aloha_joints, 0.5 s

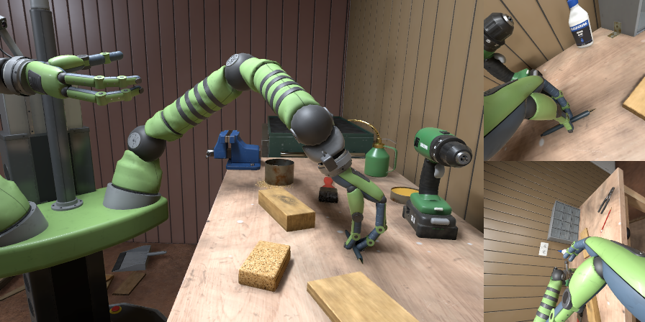R joints -35 -12 -9 141 -20 -20 110, 477 -16 348, 31 94 12, 89 -24 -37, 118, tips 15 -28 141, 23 110 144, 6 110 144. L joints 17 44 32 81 -81 61 86, 771 297 15, -2 -6 -100, -73 -68 6, 6, tips 15 -29 146, 23 -49 144, 6 -50 143. Torso joints 372. Camera 1052 -286 335, -70 67 -24, 69 72 0
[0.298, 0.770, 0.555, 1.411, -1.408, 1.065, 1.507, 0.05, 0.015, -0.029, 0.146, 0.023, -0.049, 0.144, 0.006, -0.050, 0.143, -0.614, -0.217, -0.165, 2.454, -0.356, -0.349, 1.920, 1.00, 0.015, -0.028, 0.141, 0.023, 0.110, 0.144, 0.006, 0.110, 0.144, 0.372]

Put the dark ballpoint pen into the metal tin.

[0.293, 0.715, 0.571, 1.410, -1.369, 1.095, 1.435, 0.00, 0.015, -0.035, 0.146, 0.023, -0.046, 0.143, 0.006, -0.048, 0.143, -0.614, -0.213, -0.161, 2.455, -0.354, -0.353, 1.915, 1.00, 0.015, -0.028, 0.141, 0.023, 0.110, 0.144, 0.006, 0.110, 0.144, 0.372]
